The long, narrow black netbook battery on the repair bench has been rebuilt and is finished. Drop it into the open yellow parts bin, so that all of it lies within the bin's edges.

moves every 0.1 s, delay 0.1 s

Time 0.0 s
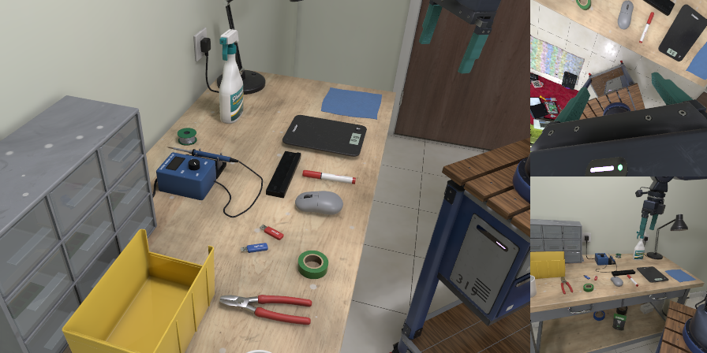C537 R584585458490599505466492594110e666514554

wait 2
R499500500
R498500499500500501500
R496500498500501502500e504496495
R494501498499501503500e507493492
R491501497499501504500e509491489
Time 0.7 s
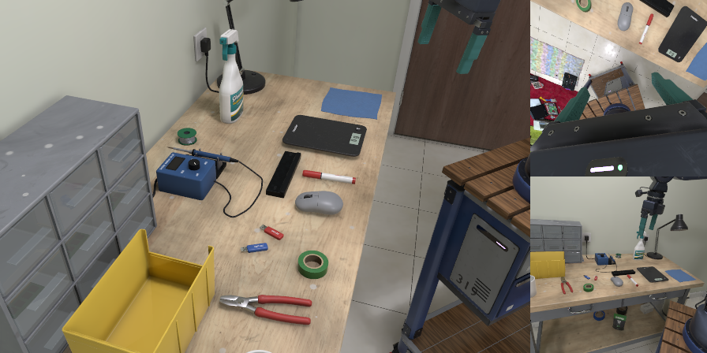C537 R583585457489599505467492594110e666514553

R489501497499501505500e509490488
R487501496499501506500e510489485
R485501496499502507500e511487483
R482502496499502508500e512486480
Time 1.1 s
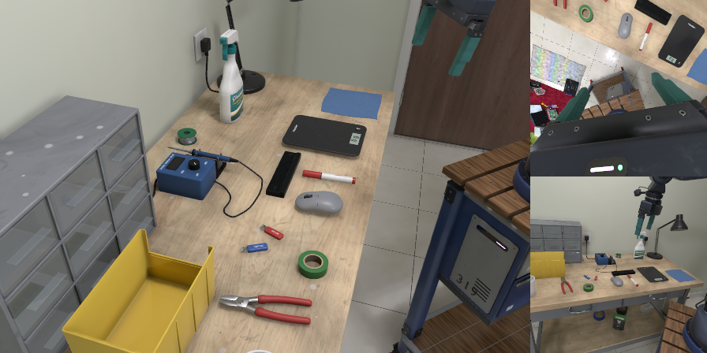C537 R579586456483598503468491594110e669510549

R480502496499501509500e513485477
R478502496500501509500e514484474
R477502496500501510500e513483471
R474502497500501511500e513482469
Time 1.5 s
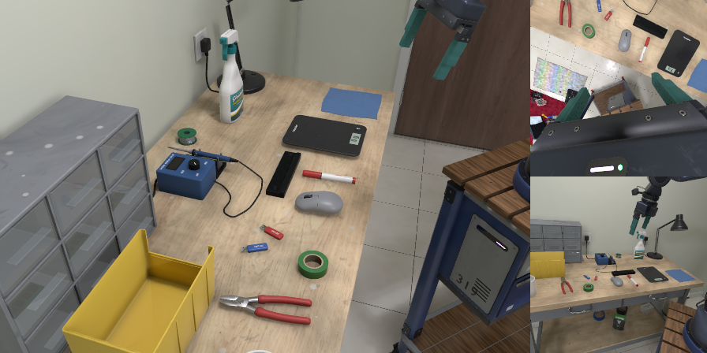C537 R572587455473596503471489595110e674505541

R473503497500500511500e513482466
R471503498500500511500e512482463
R470503499500500512500e511482461
R468503499500499512500e509483459
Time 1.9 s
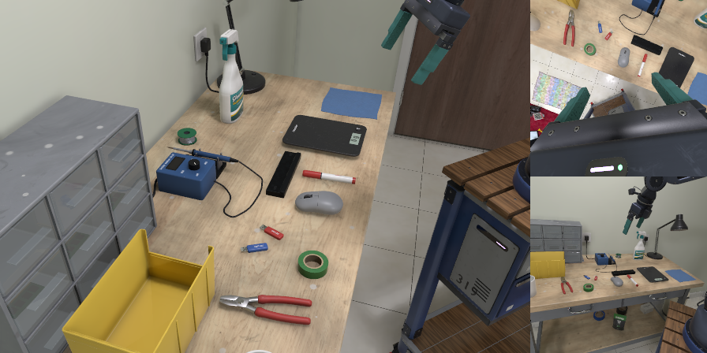C537 R563588454461592503473485595110e678499530

R467504500501498512500e507483456
R466506501502498512500e504484454
R466507502502497512500e502485452
R466508503502496512500e499486451
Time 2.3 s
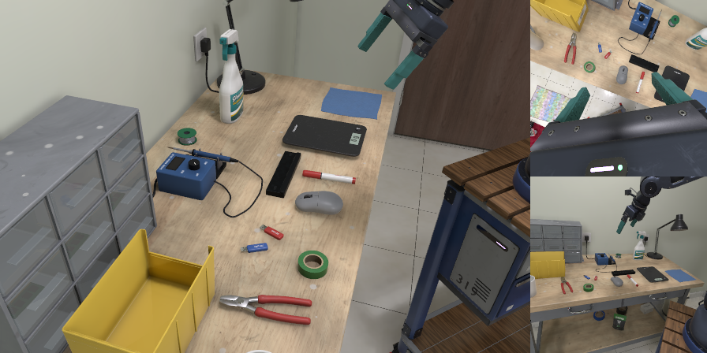C537 R551590454449586504474480594110e680493515

R466509504502496512500e496487449
R467511505502495511500e492489449
R467513506502494510500e488491448
R468515507503494510500e484493448
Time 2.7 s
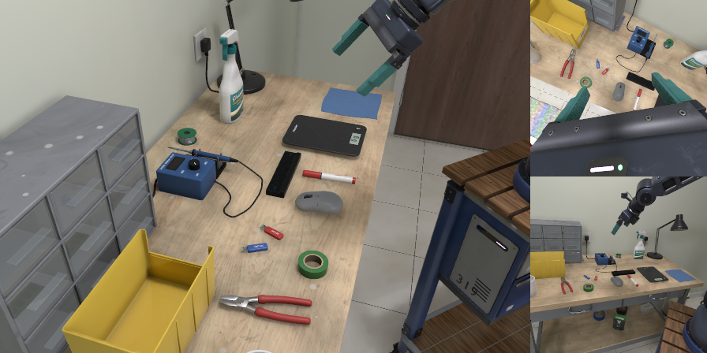C537 R539593455438578502472475592110e679488497

R470517508503493509500e480495449
R472519509502493508500e477497450
R474521510502492507500
R475524511502492506500
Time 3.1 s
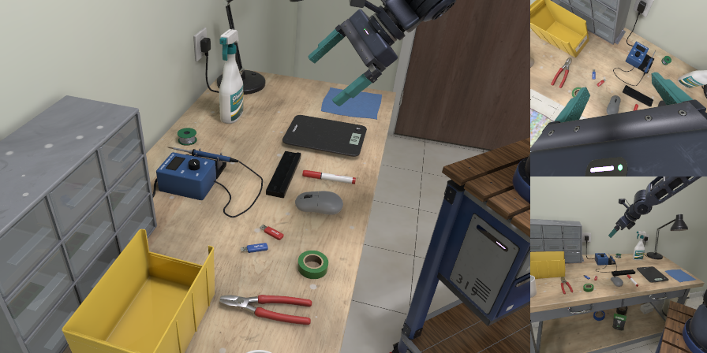C537 R529599458430571499467469589110e673486479

R477526512502492505500
R479527513501492504500
R482528515501491503500
R486530515500491502500e459510467
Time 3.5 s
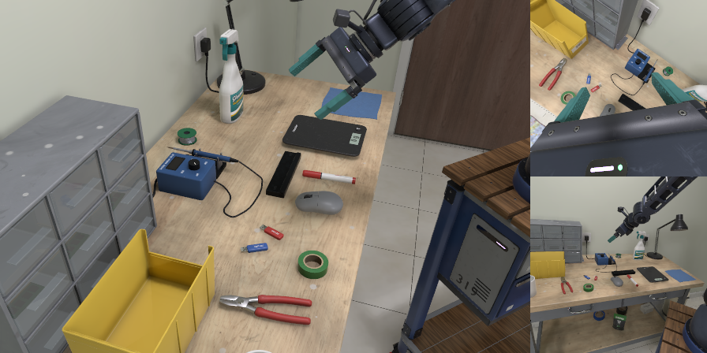C537 R521608462426567493460465585110e661487463

R489532515500491502500e457512470
R492534516499492501500e456514473
R494534516498492500500e455516475
R497534516498492499500
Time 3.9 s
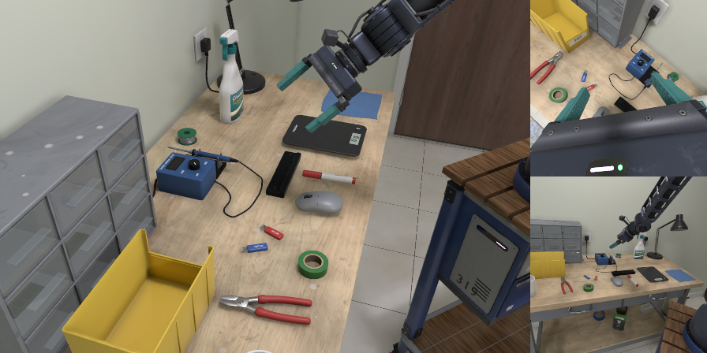C537 R517620467426566485452464580110e647491451

R500534516497492499500
R503534516497493499500e455519485
R505533517496493498500e456520487
R507531517496493498500e457521490
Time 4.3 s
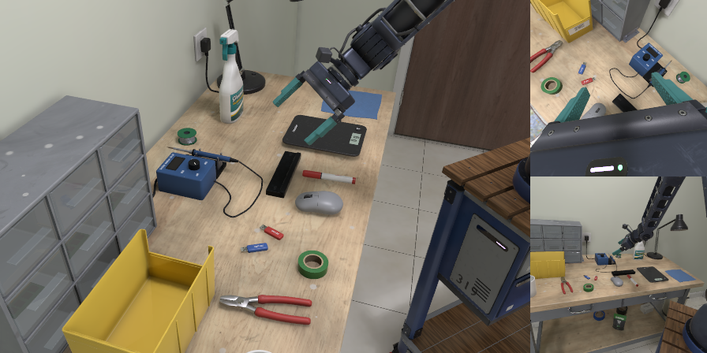C537 R517632473429566476444468576110e631497445

R508530516495494498500e459521494
R510528515495495498500e461521496
R510527514495495498500e463521498
R511524514495495498500e465520500
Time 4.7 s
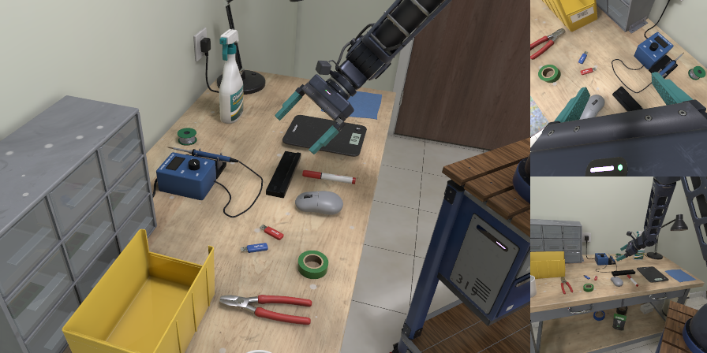C537 R520642478433566467438473574110e617504442

R511523513495496498500e467520502
R511520512495497498500e470519503
R511519511495497498500e473518503
R511516509495497498500e476516504
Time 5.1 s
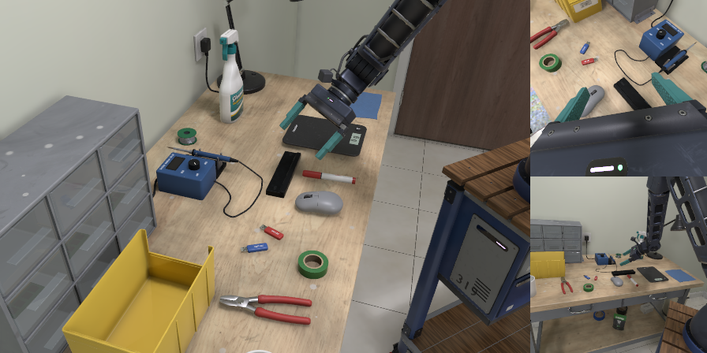C537 R524650483436566460434479572110e605511442

R510514509496497498500e478515504
R509512508496498498500e482513504
R508510507497499498500e484511504
R507508505497499499500e487509503
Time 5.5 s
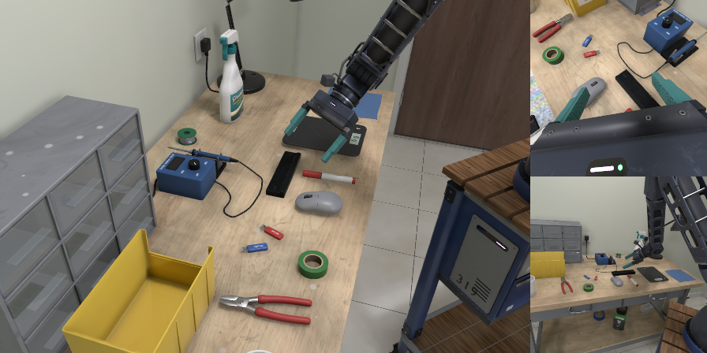C537 R527655486439565455431485571110e597517443

R505506504
R503505503498499500500
R502502501
R501501501
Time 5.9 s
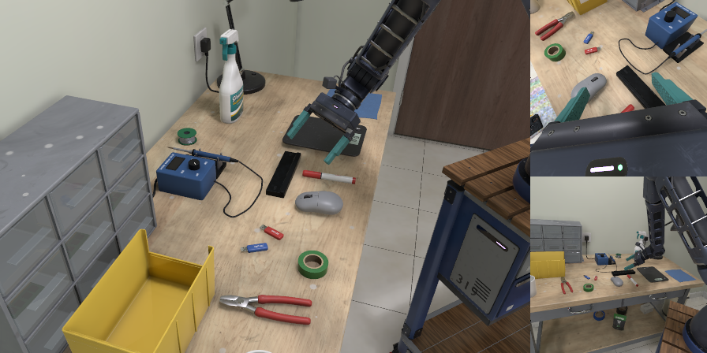C537 R529657487440564453431487571110e593519444

hold
hold
hold
R496504501499496499460
R491508503498491498460
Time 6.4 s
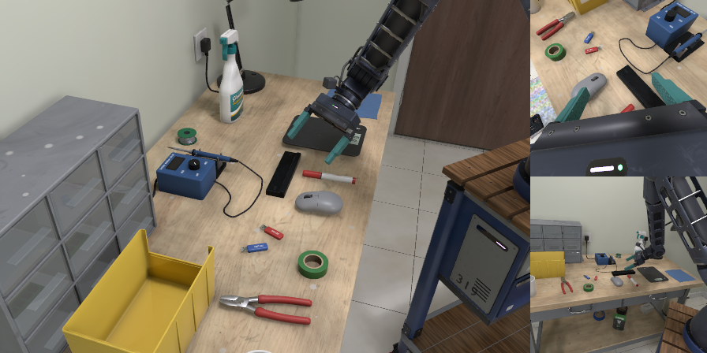C537 R529657487440564452430487571110e593520445

R486512504497487498460
R485513505496485498500
R484515505496484498500
R484516505496483497472
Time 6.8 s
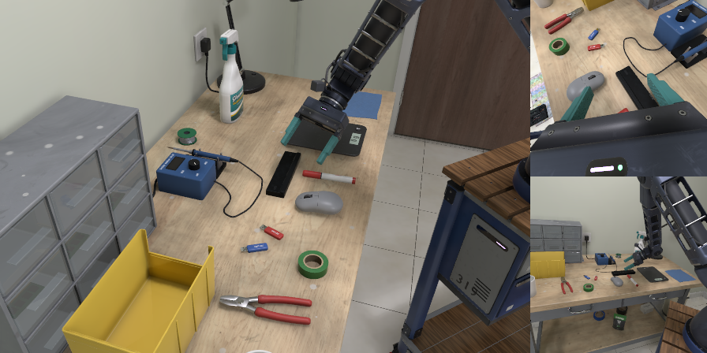C537 R525661488450563441420492560085e585526449

R484518505496483497500e468533514
R484521505497483497500
R485525504497484497500
R486528502497486498500
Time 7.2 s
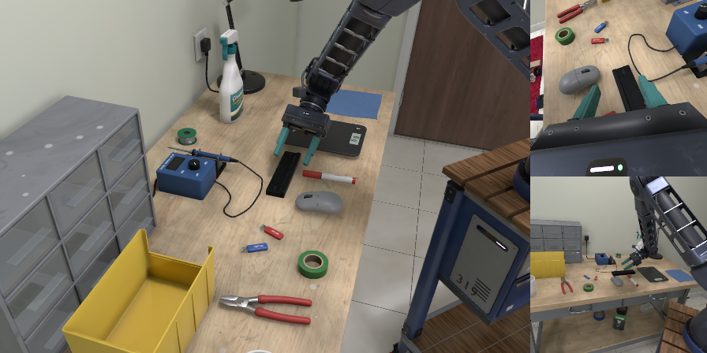C537 R519668490465562430409497542067e574536454

R489528501497489498500
R491527499498492499500
R494523498
R497518497500498500500e490517499
